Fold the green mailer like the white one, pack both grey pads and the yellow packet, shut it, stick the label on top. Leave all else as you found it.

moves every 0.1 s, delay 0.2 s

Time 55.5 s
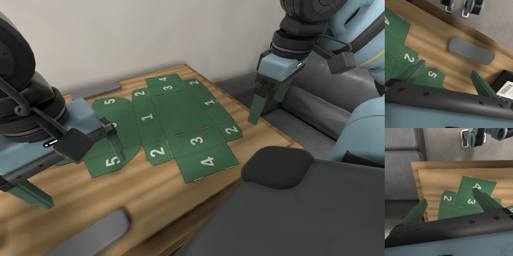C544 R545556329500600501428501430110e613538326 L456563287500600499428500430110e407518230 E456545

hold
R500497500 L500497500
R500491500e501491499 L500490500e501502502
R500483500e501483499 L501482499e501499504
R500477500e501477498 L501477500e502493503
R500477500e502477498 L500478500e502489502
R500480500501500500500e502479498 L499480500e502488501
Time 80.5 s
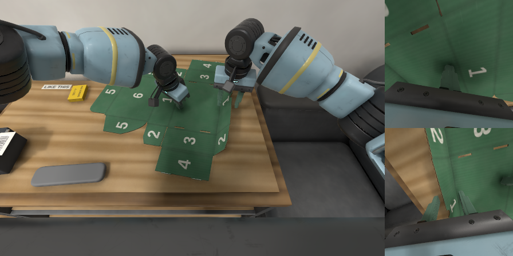C554 R532599350500600500402500518047e588557300 L490616360520597515429504570000e429529305 E500555

R493504502 L500478498
R494502501 L499463499e494476496
L498460498
L498461498
L498461499
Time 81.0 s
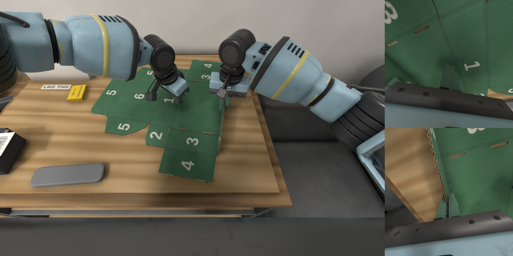C555 R529605351500600500402500518003e586559299 L490607359520597514429505570000e426523304 E500555

L499464499e495482494
L500479499e499487496
L500494500
L500500501
hold
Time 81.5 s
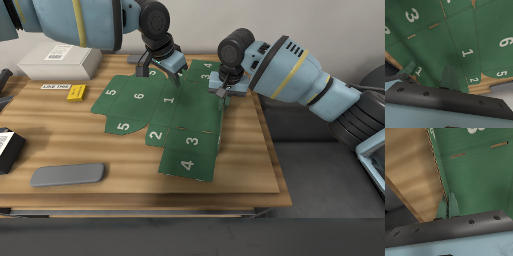C555 R529605351500600500402500518003e585559299 L489588358520597514429504570000e423513301 E500555

hold
hold
L500501501
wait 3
R511500507500493501500 L493502500499504502540
R524498515500487501500 L485502499498508503540
R533498521500483500500 L482502499497510504540
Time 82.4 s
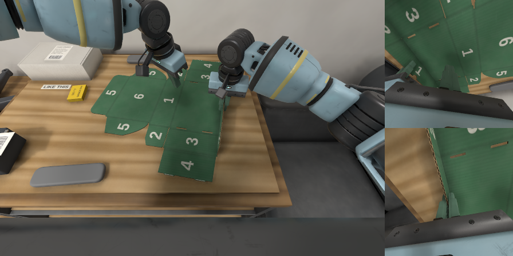C555 R529605351500600500402500518003e585559299 L489588358520597514429505570000e423513301 E500555

R532499521500481499500 L483501498497511504531
R529500521500478499500 L482502498497511504500
R526500520500476500500 L482502498498511503500
R521500518500474500500 L482502499497511503500
R514500515500473499500 L483501499497511503500e496501499
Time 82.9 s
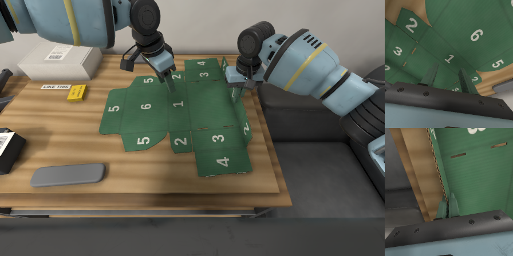C555 R544604361499600500401499486003e589556299 L481589357515599507443503582050e420515300 E500555

R505500511501472499500 L483501498497510503500e497499499
R497500507501472500500 L482501498497510503500
R487500502501471500500e491494504 L482501498497511503500
R479500498501471500500 L482501499497511503500
R471500492501472500500 L483501499497510502500
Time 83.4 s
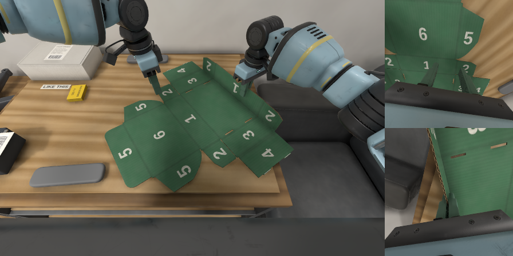C555 R549604368499600499420499439003e586553300 L471589356511599499460505592050e417516300 E500555

R465501486500473500500 L483502498496511502500
R458500481500474500500 L482501498496511502500
R455500477500476500500 L482501498496510502500
R452500474500478501500 L482501498496510502500
R453500473500480501500e483501502 L483501499496511502500
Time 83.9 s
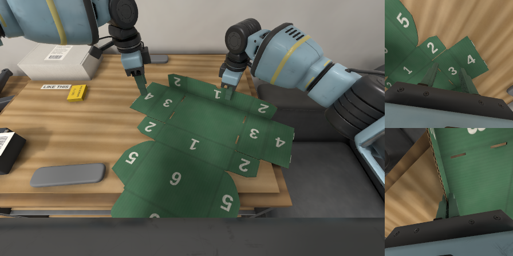C555 R535604364500600499458500409003e580553302 L462590356506599492478510597050e414519300 E500555

R456500474500482501500 L483501499496511501500
R463500478500486501540 L484501498497510501500
R477501488500492500540 L490501499498506501500
R492498501500497500540 L496500500
R500486508500500501540 L500500500
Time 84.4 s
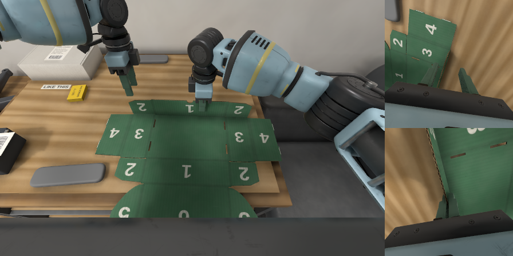C555 R511604350500600500495500400003e570554303 L453590355501599484497516599050e412521300 E500555

R503474509500501501539
R510467506497501500500
R521467503495500500500
R535479503494500500500
R547495503493500500500e530496497
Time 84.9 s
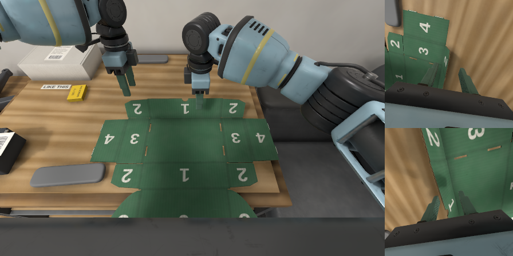C555 R509595351500600498500498400050e568549304 L451591355500598483501517598050e412521300 E500555

R552501504493500500500e532498496
R552501504494500500500e530499495 Le502497500
R547501504495501500500
R542501503496501500500
R532502503
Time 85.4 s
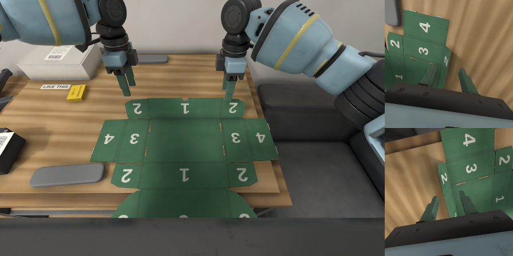C555 R530589353500599487500487401050e582546303 L451590355500598483501517598050e412520300 E500555

R521501502
R511500501
hold
hold
hold
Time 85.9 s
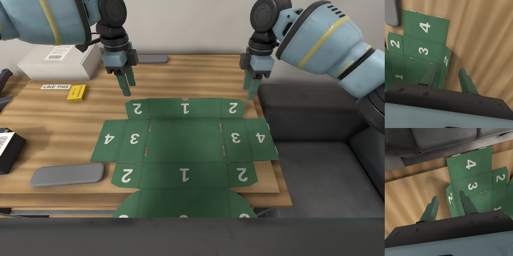C555 R548590354499598483499483402050e591546300 L451590355500598483501517598050e413520300 E500555

hold
hold
R499500500
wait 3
R492500504500495500500 L492500499500498500500
R486503507500491501500 L486503497500497500500
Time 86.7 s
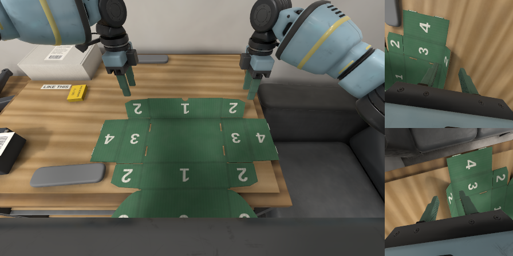C555 R548590354500598483499483402050e591546300 L451590355500598483501517598050e413520300 E500555

R488517503 L488517495
R496531497500498500480 L496531494500499500480
R501537494 L501536494e498515502
R502532493500500500460 L502532494500500500460e500511502
R500519493500500500467e506508497 L500519494500500500467
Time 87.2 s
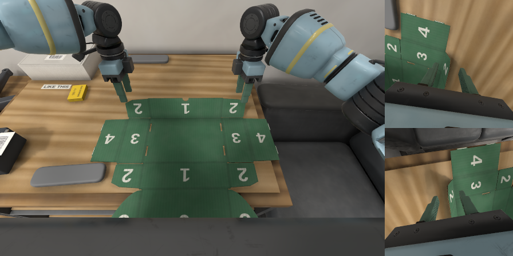C555 R544595356500598482507483402050e587550301 L447596353500598483498517598050e409523299 E500555

R500507493 L499507492500499500500
R500500496 L500498489501492501500
L502500483500482503500
L505499479500469506500
L509498476500458508500e494485495
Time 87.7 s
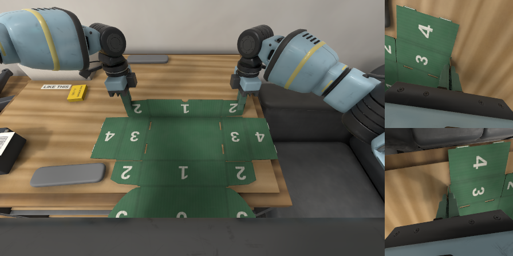C555 R544605352501599483508483402003e589553300 L447606349501599483493517598002e406525298 E500555

Re499500500 L514498476500453508500e500482496
L518498479500453508500e506483499
L522499483500453508500e510487501
L524499487499453508500e517488504
L526500492499453508500e522487505
